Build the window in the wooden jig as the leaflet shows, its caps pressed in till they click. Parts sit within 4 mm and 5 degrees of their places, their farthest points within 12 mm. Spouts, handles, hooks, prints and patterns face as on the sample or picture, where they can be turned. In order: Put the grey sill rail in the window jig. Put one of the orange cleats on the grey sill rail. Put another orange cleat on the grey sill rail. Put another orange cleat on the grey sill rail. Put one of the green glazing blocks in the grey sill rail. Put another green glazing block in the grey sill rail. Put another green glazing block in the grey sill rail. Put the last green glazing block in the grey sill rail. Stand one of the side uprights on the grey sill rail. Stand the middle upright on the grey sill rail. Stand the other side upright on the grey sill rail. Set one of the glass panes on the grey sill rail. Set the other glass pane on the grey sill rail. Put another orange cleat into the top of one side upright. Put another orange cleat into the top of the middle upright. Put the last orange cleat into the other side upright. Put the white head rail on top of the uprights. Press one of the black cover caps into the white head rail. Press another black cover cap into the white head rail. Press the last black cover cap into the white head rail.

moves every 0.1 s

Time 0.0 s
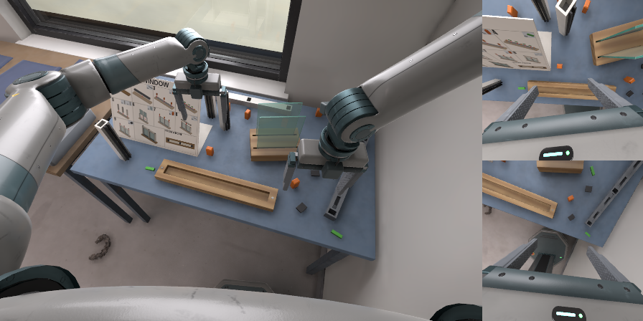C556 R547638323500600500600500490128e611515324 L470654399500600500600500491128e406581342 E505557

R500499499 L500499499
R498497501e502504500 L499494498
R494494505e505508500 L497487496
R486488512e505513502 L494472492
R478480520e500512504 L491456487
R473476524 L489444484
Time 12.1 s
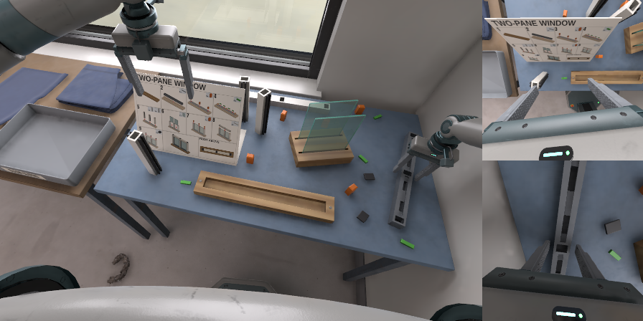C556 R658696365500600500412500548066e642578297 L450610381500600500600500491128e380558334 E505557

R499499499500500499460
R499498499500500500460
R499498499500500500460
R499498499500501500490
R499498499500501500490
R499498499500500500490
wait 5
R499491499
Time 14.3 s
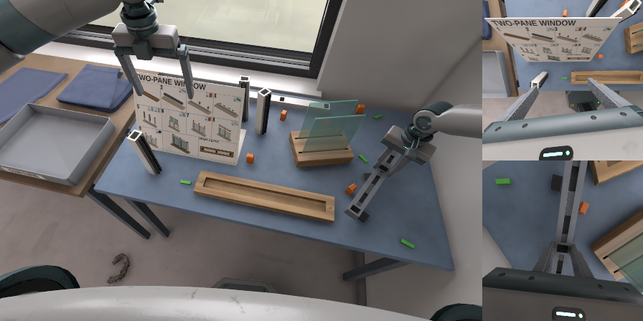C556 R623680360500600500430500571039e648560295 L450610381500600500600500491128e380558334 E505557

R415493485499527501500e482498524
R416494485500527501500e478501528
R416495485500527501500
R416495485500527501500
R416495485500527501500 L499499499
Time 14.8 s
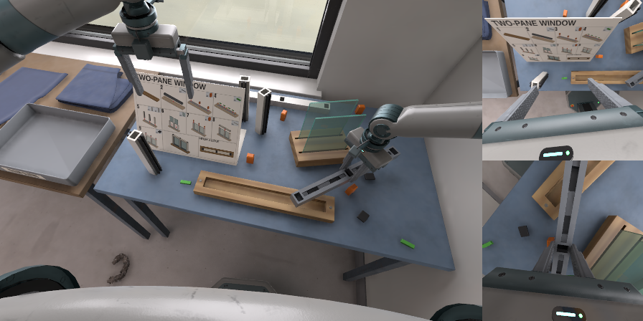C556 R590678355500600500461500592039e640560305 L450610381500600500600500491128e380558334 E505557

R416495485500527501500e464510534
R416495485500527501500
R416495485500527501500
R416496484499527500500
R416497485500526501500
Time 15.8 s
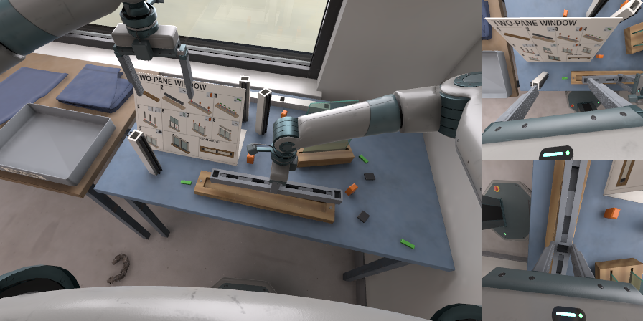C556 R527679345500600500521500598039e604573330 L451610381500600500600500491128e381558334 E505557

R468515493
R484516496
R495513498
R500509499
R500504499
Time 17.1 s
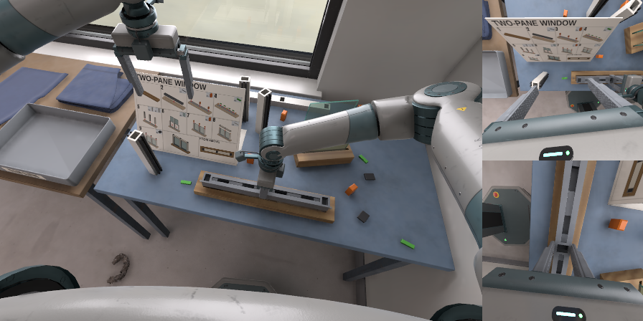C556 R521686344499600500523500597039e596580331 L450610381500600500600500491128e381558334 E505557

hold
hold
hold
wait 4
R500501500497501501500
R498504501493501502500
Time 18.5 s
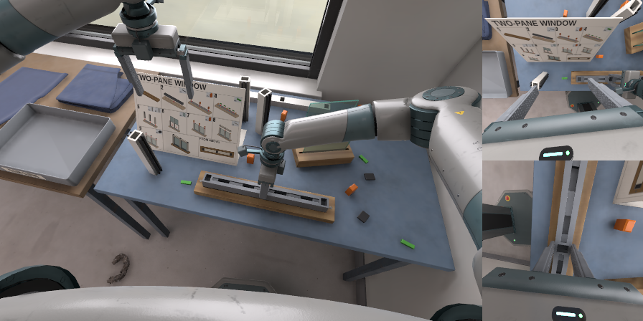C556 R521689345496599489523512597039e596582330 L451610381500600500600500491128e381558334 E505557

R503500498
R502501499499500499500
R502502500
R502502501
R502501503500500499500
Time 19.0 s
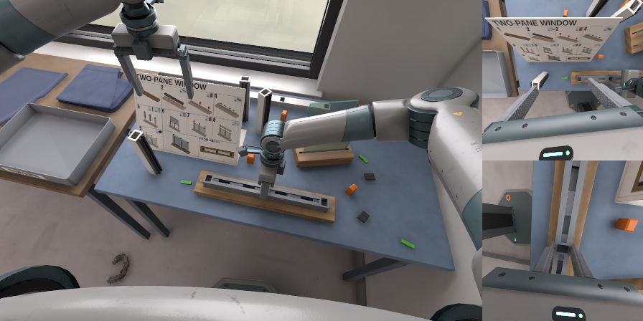C556 R522690345497599488523512596039e596582330 L451610381500600500600500491128e381558334 E505557

R501500502502500499500
R500500501505500499500
R500503499509500498500
R500506499511500497500
R500505499
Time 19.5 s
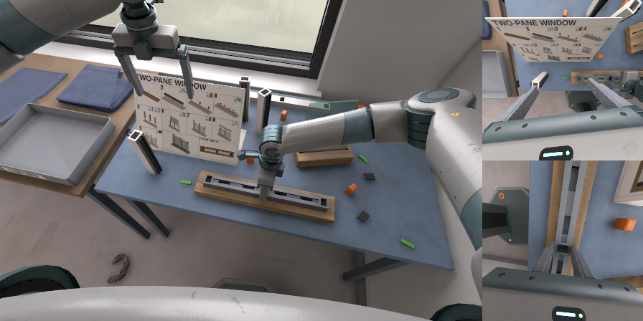C556 R522691345499600495524505597039e595583331 L450610381500600500600500491128e381558335 E505557

R500502499505500499500
hold
hold
hold
hold
R500500499501500500500
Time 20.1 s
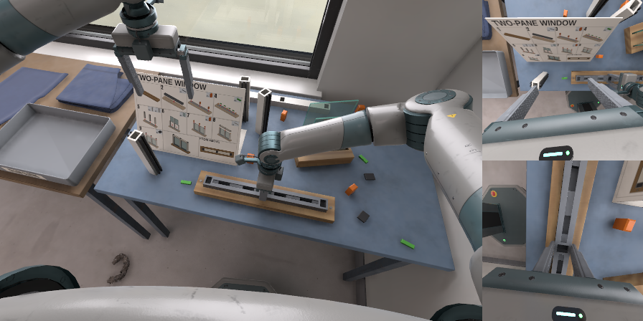C556 R522692345500600499524501597039e594584330 L451610381500600500600500491128e381558334 E505557

R500503499501500500514
Re496500501
hold
hold
hold
hold
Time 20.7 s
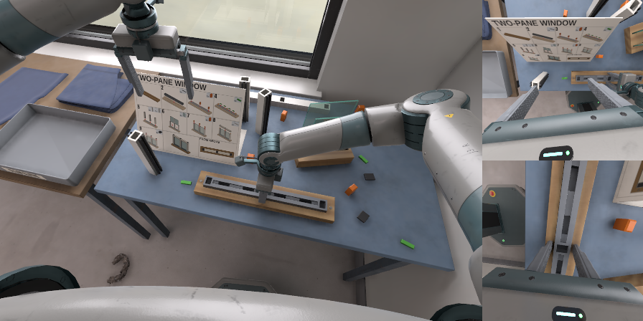C556 R521693345500600500524500597053e594584331 L451610381500600500600500491128e381558334 E505557

R500493499
R501486499
R506479499
R514475499500501500500
R531475500500505500500
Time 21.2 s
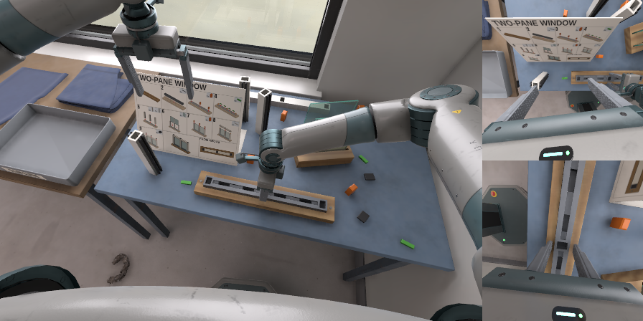C556 R523688345500600500524500597053e596581331 L451610381500600500600500491128e381558334 E505557

R548476501500509500500
R564479502500516500500e556480480
R574481503500521500500e562480473
R579484503500525500500e563480468
R581487502500526500500
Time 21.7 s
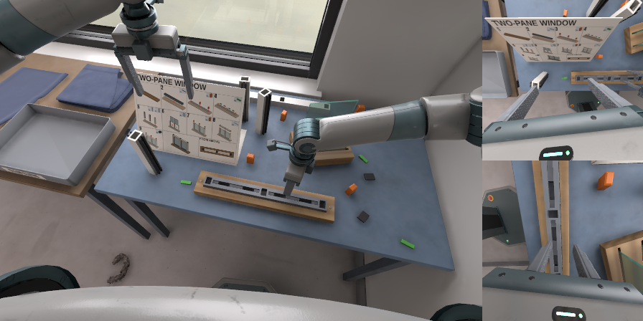C556 R546680346500600500543500590053e617573323 L450610381500600500600500491128e380558334 E505557

R581489502500527500500
R581491502500527500500
R581492503500527500500e549488457
R581493503500526500500e544486458
R579496503500523500500
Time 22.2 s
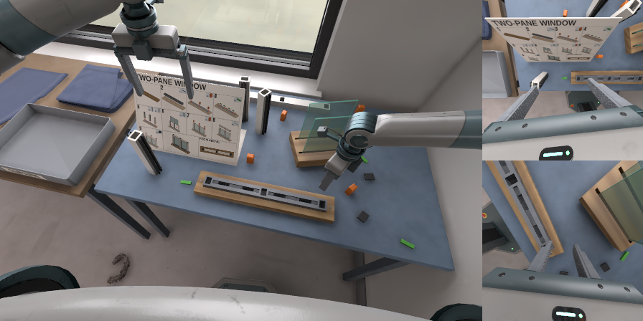C556 R577677347500600500573500569053e639567305 L450610381500600500600500491128e380558334 E505557

R574500502500519499500
R560506502500514499500
R545511501
R527514500
R514515500
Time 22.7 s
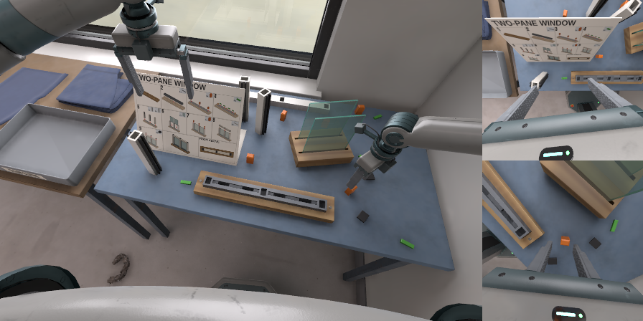C556 R600679348500600500584500554053e648566294 L450610381500600500600500491128e380558335 E505557

R505513499
R501509499
hold
R499502499
hold
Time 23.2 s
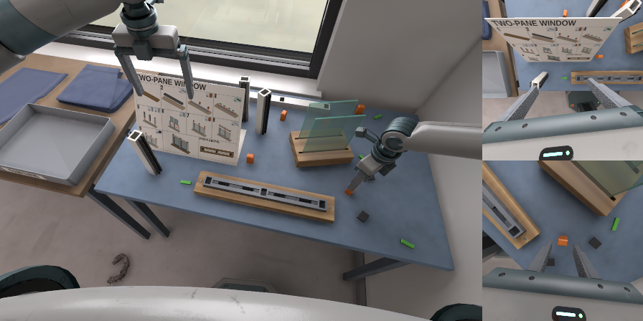C556 R602683348500600500584500554053e647568294 L450610381500600500600500491128e380558335 E505557

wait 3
R500499499
R500500499
R500505499500501500500
R500512500
R499520500
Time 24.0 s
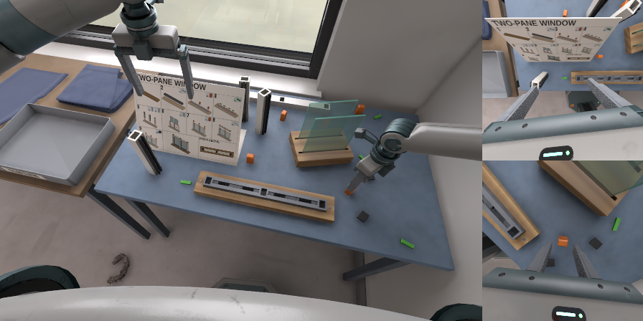C556 R602685348500600500585500553053e647569295 L450610381500600500600500491128e380558335 E505557

R499526501e490513509
R499525501
R499521500
hold
R500505499
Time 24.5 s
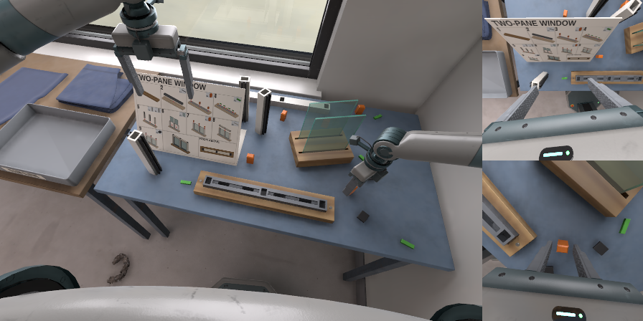C556 R601694349500600499585500553053e644573297 L450610381500600500600500491128e380558334 E505557

hold
R500500499500500500460
R499499499500500500460
R499499499500500500460
R499499499500500500474
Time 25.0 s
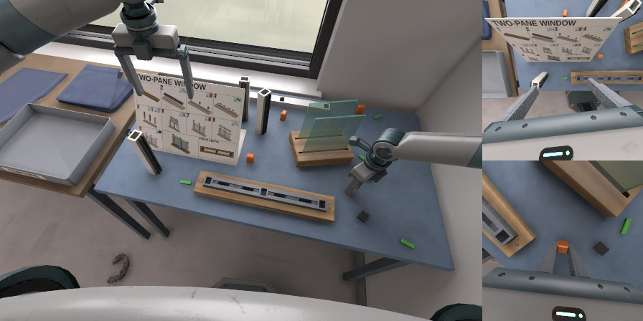C556 R601694349500600500585500553026e644574297 L450610381500600500600500491128e380558335 E505557

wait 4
R499499499
hold
hold
R499493499
R498485498500499500500
R491474495500494500500
R481467489500487500500
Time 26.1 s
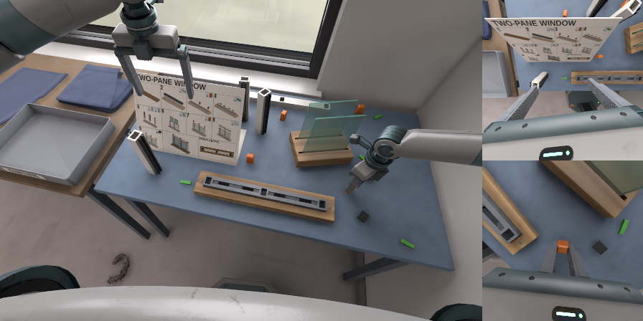C556 R600690348500600500583500555026e645572296 L450610381500600500600500491128e380558334 E505557

R469464483500476500500
R460465477500468500500e497481510
R454468475500462500500
R450472473499460500500
R451478473499462499500
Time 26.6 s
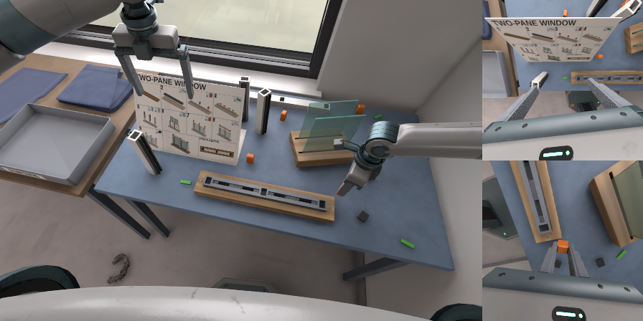C556 R584677340500600500551500586026e644565299 L450610381500600500600500491128e380558335 E505557

R454484474499466500500
R462495478500475500500
R471504483500484500500
R482512489500492500500
R491514494
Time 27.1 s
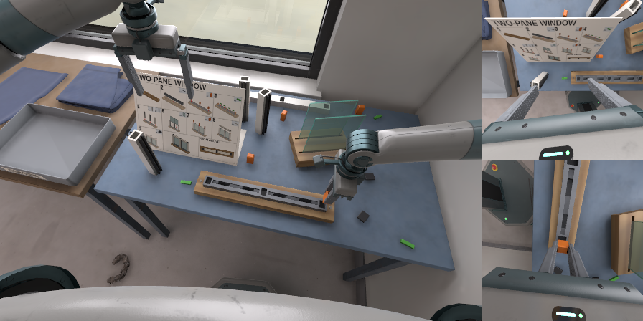C556 R571677333501600500524500597026e639566306 L450610381500600500600500491128e381558335 E505557

R497512497
R499509498
hold
R500502499
R500501499
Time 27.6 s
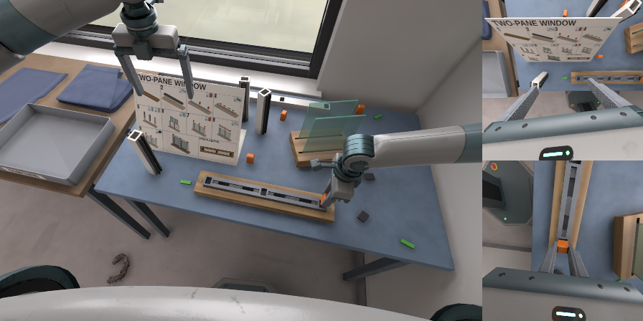C556 R571680333501600500524500597026e638569306 L450610381500600500600500491128e380558335 E505557

hold
hold
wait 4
R500500499500499500500
R501502499
R501507499
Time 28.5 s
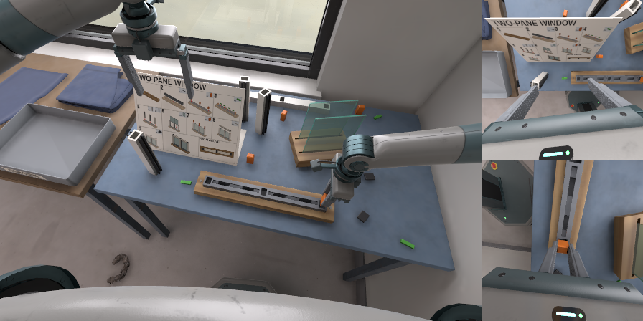C556 R571681333501600500523500597026e638569306 L450610381500600500600500491128e380558335 E505557

R501513499
R500516499
R500518499e493510504
R500518500e493509504
R500519499
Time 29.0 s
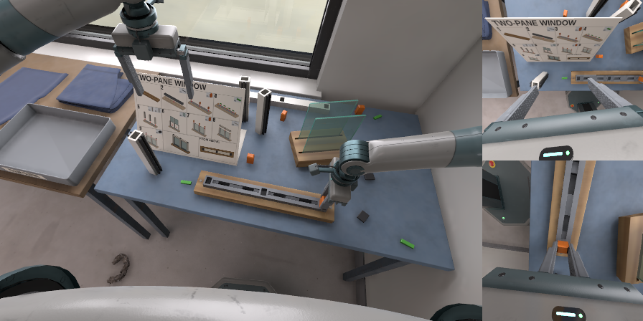C556 R571686333501600500523500597026e637572307 L450610381500600500600500491128e381558335 E505557

R500516499
hold
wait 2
R501502499
R501499499
hold
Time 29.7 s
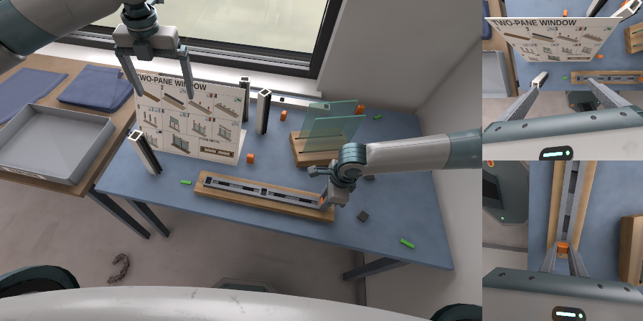C556 R571689333501600500523500597026e636574307 L450610381500600500600500491128e381558335 E505557

R500498499500500500513
hold
hold
hold
R500499499
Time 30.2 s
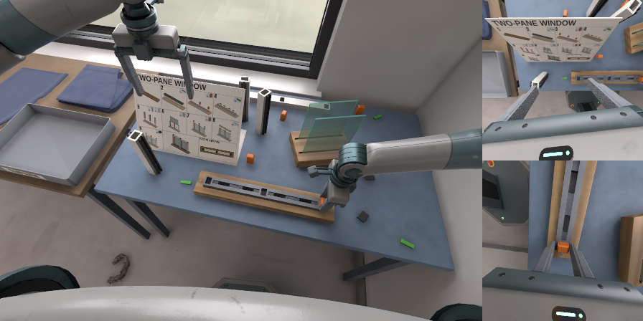C556 R571688333501600500523500597039e636573307 L450610381500600500600500491128e380558335 E505557

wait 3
R500493499
R500486499500500501500
R499478500
R496474502
R486474510
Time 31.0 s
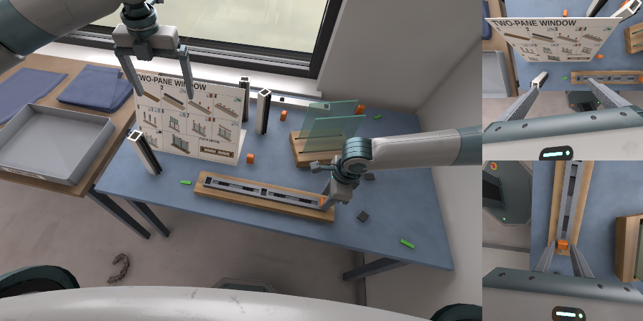C556 R570682333500600500523500597039e637570306 L450610381500600500600500491128e380558335 E505557

R474476521
R458480533e464492536
R448485543e452495543
R441489549
R437492551500501500506
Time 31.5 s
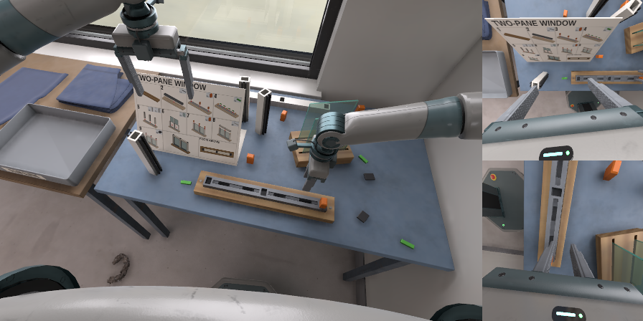C556 R554676348500600499523500597039e625567318 L450610381500600500600500491128e381558334 E505557

R436494551
R436496551
R437498551e431508532
R437500551e428510528
R439502550e428511523
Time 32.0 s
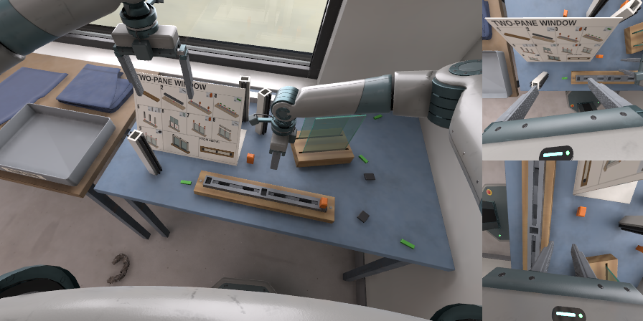C556 R529675369500600499524501597045e599570333 L450610381500600500600500491128e381558334 E505557

R442505547501501500500e429514517
R452510539e436518511
R464514529e449517505
R479517517
R491517509
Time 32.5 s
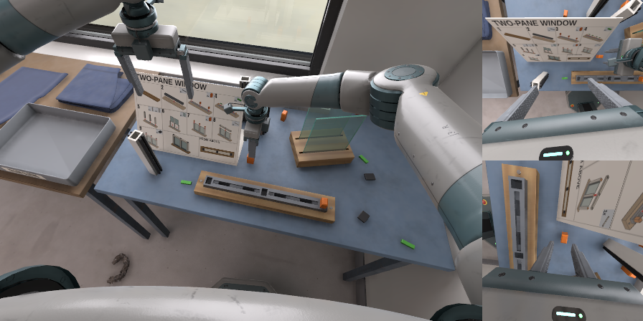C556 R513680382501600499525501597045e577576337 L451610381500600500600500491128e381558334 E505557

R498514503
R500510500
R501506499
hold
hold
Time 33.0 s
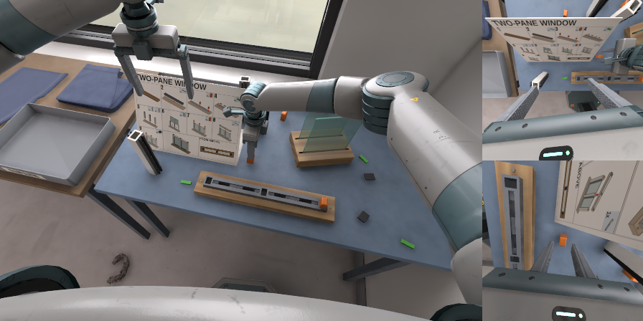C556 R512683383500600500525500597045e574579337 L451610381500600500600500491128e381558334 E505557

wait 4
R502499499
hold
hold
R502499498
hold
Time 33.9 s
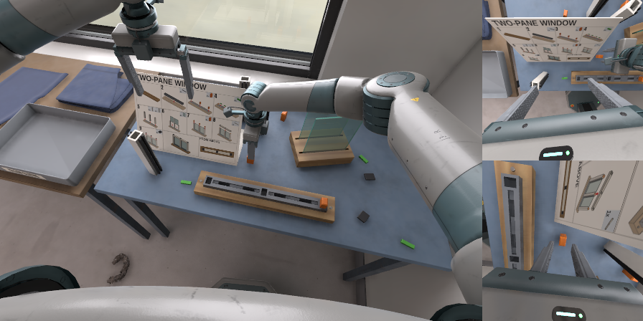C556 R513683383500600500525500597045e574579337 L451610381500600500600500491128e381558334 E505557

hold
hold
R501504499
R500511499
R500520498
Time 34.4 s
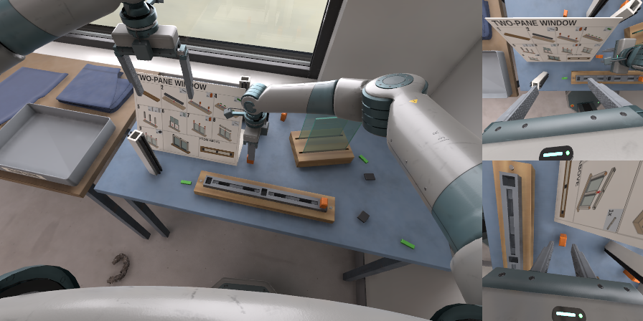C556 R513685383500600500525500597045e574580337 L451610381500600500600500491128e381558334 E505557

R500526498
R500525498
R501520499501501501500
R501512499
R501506499
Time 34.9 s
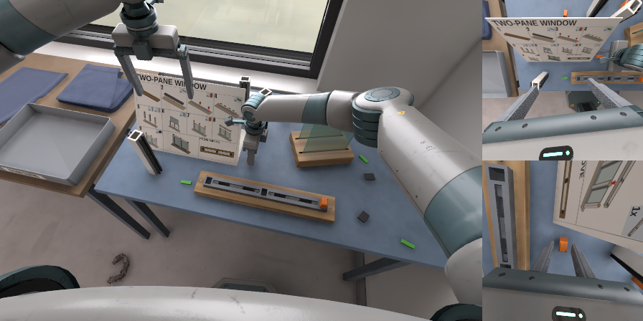C556 R513694383500600500526500597045e571586335 L451610381500600500600500491128e381558334 E505557

hold
R501500498500500500460
R501499498500500500460
R501499498500500500466
hold
R501499499
hold
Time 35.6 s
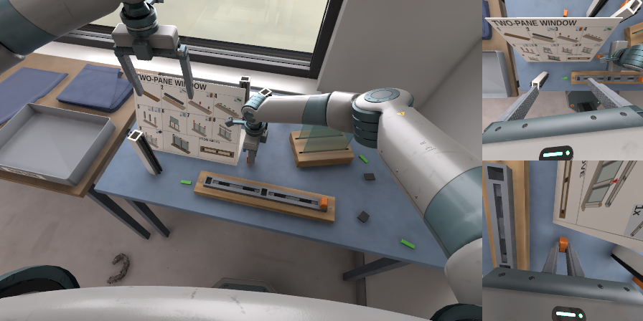C556 R513694383500600500526500597018e571586335 L451610381500600500600500491128e381558334 E505557

hold
R500492499
R501485497500501500500
R503476490500508500500e512483505
R505471481500516500500
R507471474500526500500
